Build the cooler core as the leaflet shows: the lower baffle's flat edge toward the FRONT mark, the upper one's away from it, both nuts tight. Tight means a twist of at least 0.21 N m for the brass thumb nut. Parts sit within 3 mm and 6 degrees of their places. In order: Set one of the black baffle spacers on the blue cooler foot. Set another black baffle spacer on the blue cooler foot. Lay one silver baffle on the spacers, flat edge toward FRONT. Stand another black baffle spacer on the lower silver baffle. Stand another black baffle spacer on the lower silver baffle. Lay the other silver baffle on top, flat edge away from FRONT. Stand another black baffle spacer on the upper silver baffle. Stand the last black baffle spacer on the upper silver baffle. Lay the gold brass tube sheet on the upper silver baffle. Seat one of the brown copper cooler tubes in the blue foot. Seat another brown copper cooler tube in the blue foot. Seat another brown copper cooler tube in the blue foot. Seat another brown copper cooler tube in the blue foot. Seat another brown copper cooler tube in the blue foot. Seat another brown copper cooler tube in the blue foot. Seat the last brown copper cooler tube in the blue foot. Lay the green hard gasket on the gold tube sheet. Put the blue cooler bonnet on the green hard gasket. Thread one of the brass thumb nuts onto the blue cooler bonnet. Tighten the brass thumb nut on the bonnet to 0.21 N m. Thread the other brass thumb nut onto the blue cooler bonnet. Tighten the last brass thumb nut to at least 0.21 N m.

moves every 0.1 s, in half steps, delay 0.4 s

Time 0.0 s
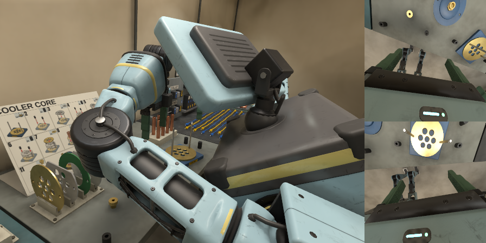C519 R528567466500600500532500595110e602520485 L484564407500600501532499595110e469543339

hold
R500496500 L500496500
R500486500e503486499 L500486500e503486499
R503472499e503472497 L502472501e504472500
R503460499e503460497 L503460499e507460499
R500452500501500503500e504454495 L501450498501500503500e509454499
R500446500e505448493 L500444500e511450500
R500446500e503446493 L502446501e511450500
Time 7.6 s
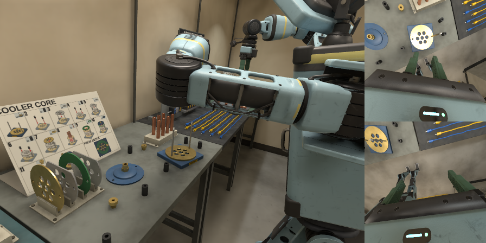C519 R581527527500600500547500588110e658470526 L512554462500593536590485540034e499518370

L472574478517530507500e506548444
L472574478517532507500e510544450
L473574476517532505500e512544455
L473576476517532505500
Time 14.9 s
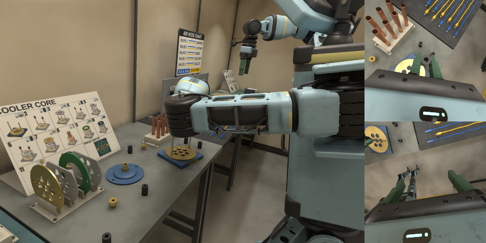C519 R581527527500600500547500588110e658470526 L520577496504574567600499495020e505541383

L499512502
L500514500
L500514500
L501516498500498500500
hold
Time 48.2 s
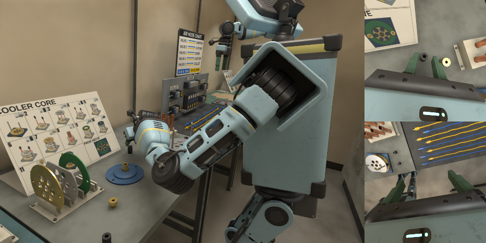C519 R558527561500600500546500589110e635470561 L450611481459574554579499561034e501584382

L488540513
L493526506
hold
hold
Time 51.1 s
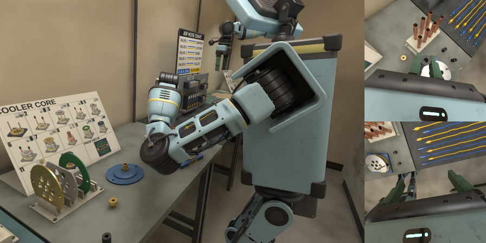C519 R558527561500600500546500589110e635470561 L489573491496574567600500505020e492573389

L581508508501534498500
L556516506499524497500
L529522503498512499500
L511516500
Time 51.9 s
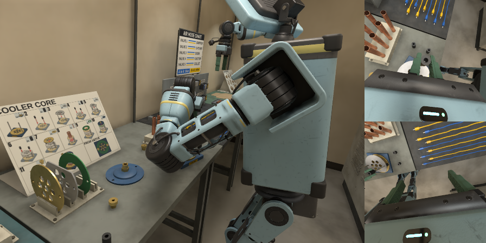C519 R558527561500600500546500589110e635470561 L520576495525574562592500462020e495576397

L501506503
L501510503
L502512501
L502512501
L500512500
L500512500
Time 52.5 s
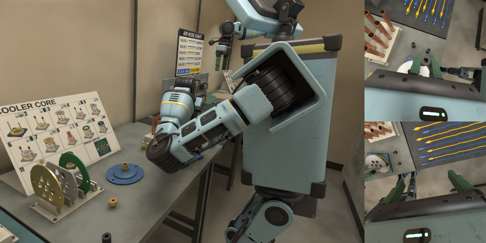C519 R558527561500600500546500589110e635470561 L520577495525574562593500462020e495577396

L498510499
hold
L500500500
hold
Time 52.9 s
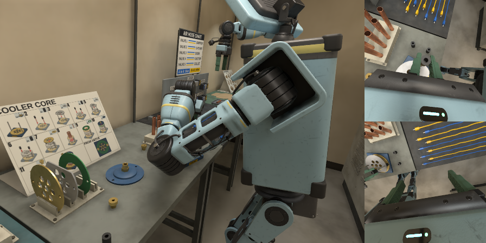C519 R558527561500600500546500589110e635470561 L520579495525574562593500462020e496578396

hold
hold
L500518500
L500536500
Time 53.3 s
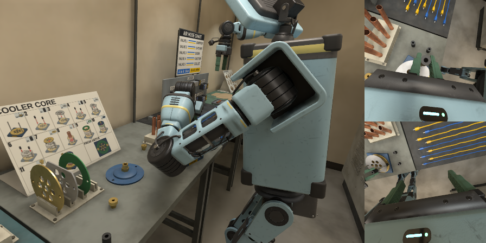C519 R558527561500600500546500589110e635470561 L520581495525574562593500462020e496578395

L500558500
L500572500
L500578500
L500576500
L500552500
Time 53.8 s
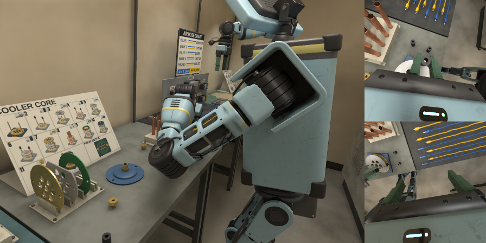C519 R558527561500600500546500589110e635470561 L520584495525574562593500462020e497580394

L502528501
L500510500
hold
L500500500
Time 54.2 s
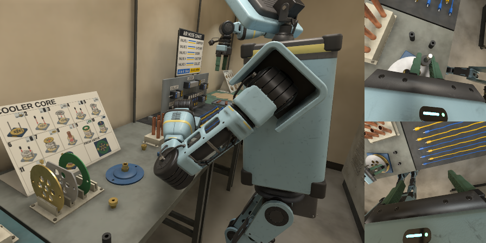C519 R558527561500600500546500589110e635470561 L520600495525574562593500462020e502585389

hold
L500500500500500500514
hold
hold
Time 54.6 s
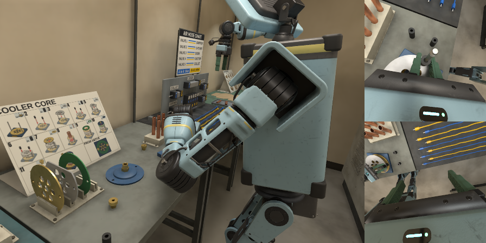C519 R558527561500600500546500589110e635470561 L520604495525574562593500462020e504586388

hold
L500496500
L500484500
L500466500
L498440499
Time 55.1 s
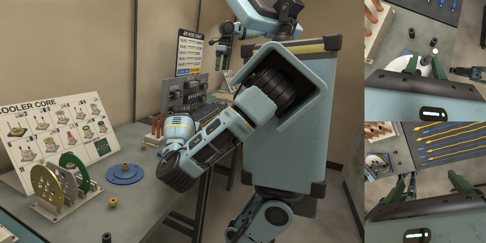C519 R558527561500600500546500589110e635470561 L520604495525574562593500462034e504586388

L498416495
L491406479500502500500
L484410461498504499500
L472440437498504499500
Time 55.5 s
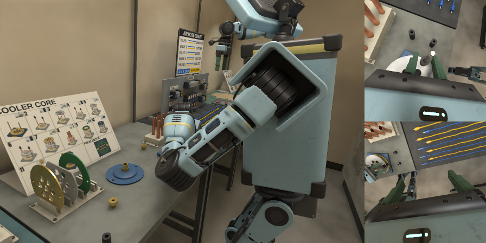C519 R558527561500600500546500589110e635470561 L520600495525574562593500462034e502585388

L464470418500506500500
L461500406500508500500
L458516403500508500500
L459522405501508498500
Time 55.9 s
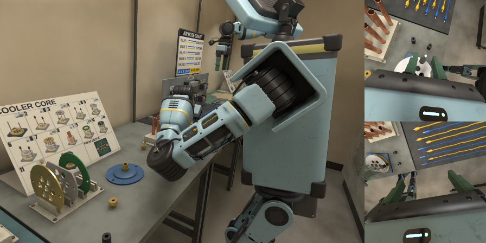C519 R558527561500600500546500589110e635470561 L518582491526574562592500461034e495578390

L461522406501508498500
L459522405500506500500
L458522403500506500500
L458522403500506500500
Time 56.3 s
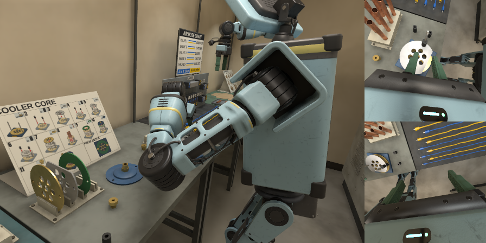C519 R558527561500600500546500589110e635470561 L510579471528575560590501457034e494574370

L460522403500508500500
L461522406498508499500
L459522405498506499500e533452436
L459522405500506500500
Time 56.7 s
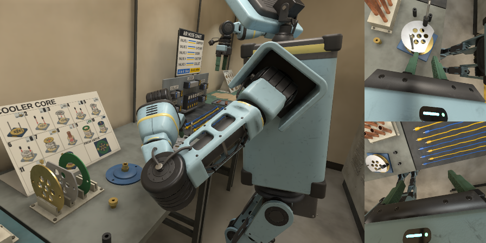C519 R558527561500600500546500589110e635470561 L501584451532574559588501452034e500567346

L460524403500508500500
L460522403500508500500
L459522405500508500500
L459522405500506500500
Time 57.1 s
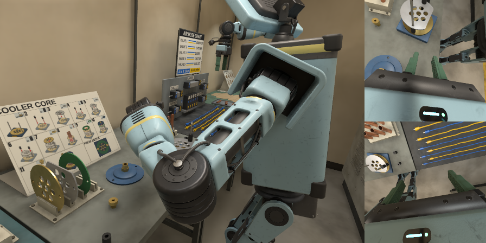C519 R558527561500600500546500589110e635470561 L492589430535575557585500448034e507556329

L460522403500506500500
L460522403499508502500
L459522405497508501500
L460522403498508499500
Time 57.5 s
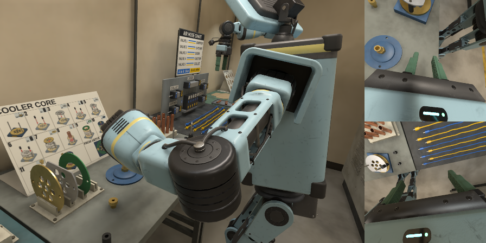C519 R558527561500600500546500589110e635470561 L484594409538574555582501443034e512544320

L460522403500508500500
L459522405500506500500
L461524406500506500500
L465530412498508499500
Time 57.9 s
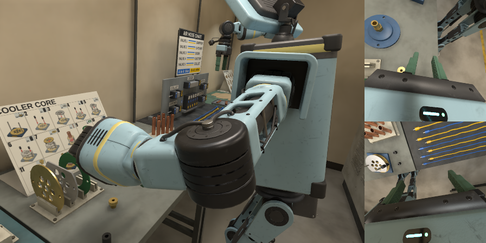C519 R558527561500600500546500589110e635470561 L475598388540575553579501439034e514536317

L468534420498506499500
L480536449498504499500
L495532481
L501520498497502501500
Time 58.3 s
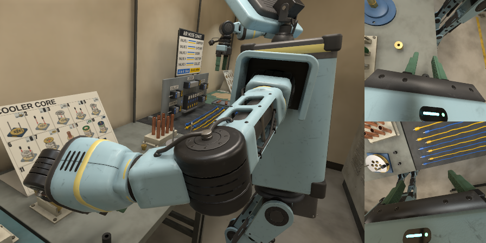C519 R558527561500600500546500589110e635470561 L466603367543574552576501435034e513541318

L500508500
hold
hold
L503522508
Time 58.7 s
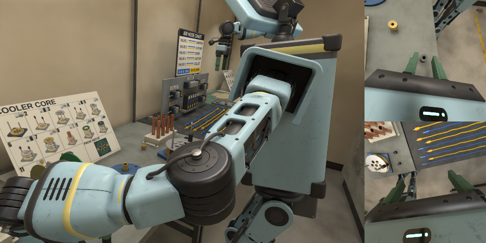C519 R557527561500600500546500589110e635470561 L461610355545574550574501433034e511549323

L509544515
L511552515e501520509
L510542513
L506524507
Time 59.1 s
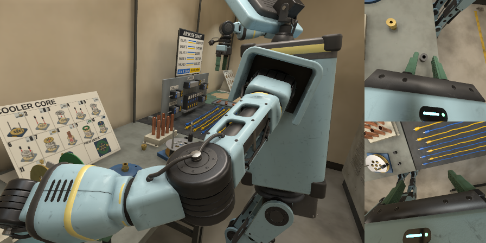C519 R558527561500600500546500589110e635470561 L461611355545575549574501433034e511549323

hold
hold
hold
L500500500500500500477
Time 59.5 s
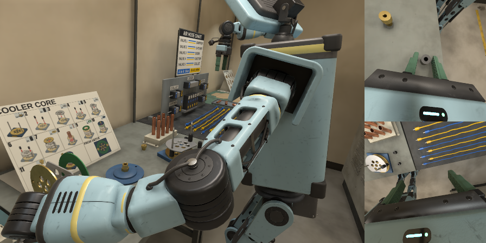C519 R558527561500600500546500589110e635470561 L463620358545575549574501433034e511553325

hold
hold
hold
L500492500
L499478502
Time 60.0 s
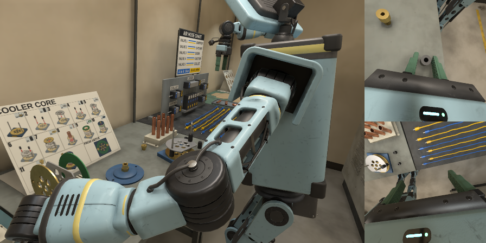C519 R558527561500600500546500589110e635470561 L464621358545575549574500433030e511554325

L504460517
L514444540
L523442566
L526452584
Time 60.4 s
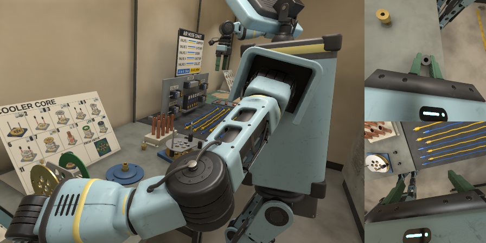C519 R558527561500600500546500589110e635470561 L464621358545575549574500433020e511554324

L530462595
L529466597
L529466597
L531466599
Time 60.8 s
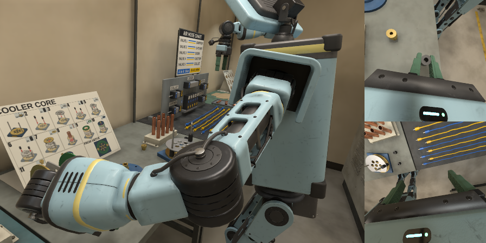C519 R558527561500600500546500589110e635470561 L466610366544575549574500432020e513546320

L529466597
L531466597e481528525
L529466597e478532532
L529466597e475538539
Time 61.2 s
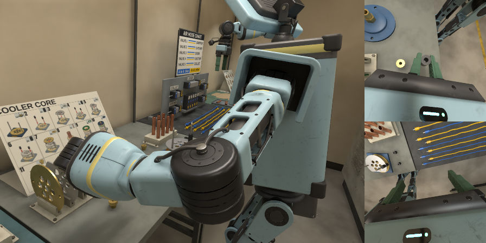C519 R558527561500600500546500589110e635470561 L473603387545575549574500432020e513546320

L529466597
L531468597
L529466597
L529466597
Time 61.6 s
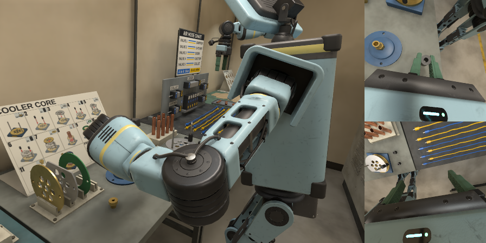C519 R558527561500600500546500589110e635470561 L480595408545575549574500433020e509552326

L529466597
L532466595
L532468595
L529466597
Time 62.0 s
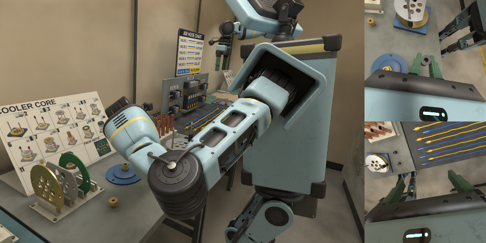C519 R558527561500600500546500589110e635470561 L486588429545575549574500433020e502561338

L530468595
L529474592
L523488575
L515504547
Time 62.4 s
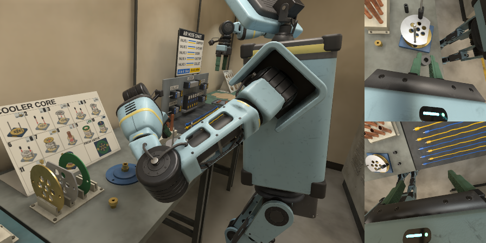C519 R558527561500600500546500589110e635470561 L493581450545575549574500433020e494567356

L506512522
hold
hold
hold
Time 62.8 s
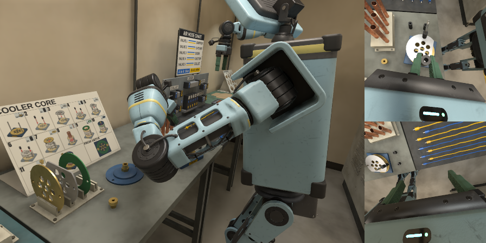C519 R558527561500600500546500589110e635470561 L499575469545574549574500433020e489569374

hold
L503504499
L503506499503500499500
L503510499
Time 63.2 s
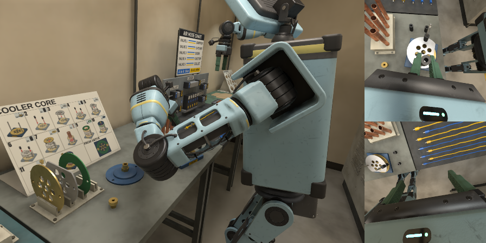C519 R558527561500600500546500589110e635470561 L500577472545574550574500433020e489570377

L500512500
L500514500
L500514500
hold
hold
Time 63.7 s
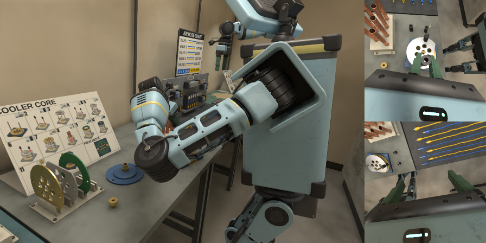C519 R558527561500600500546500589110e635470561 L500578472545573551574501433020e490571376

L500500500
hold
L500504500
L500516500
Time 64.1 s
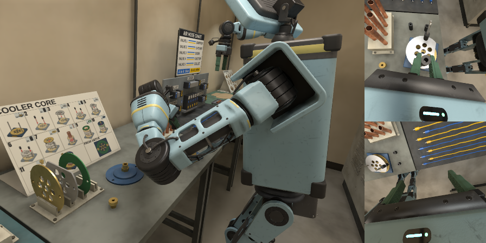C519 R558527561500600500546500589110e635470561 L500581472545573551574501433020e491572375

L500534500
L500556500
L500574500
L500578500
L500572500
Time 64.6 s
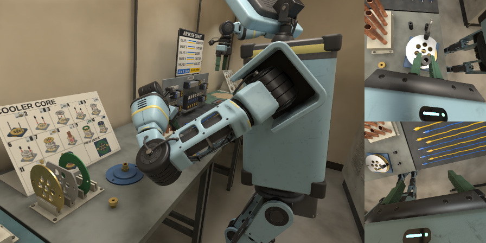C519 R558527561500600500546500589110e635470561 L500583472545573551574501433020e492572375

L502552501
L500528500
hold
hold
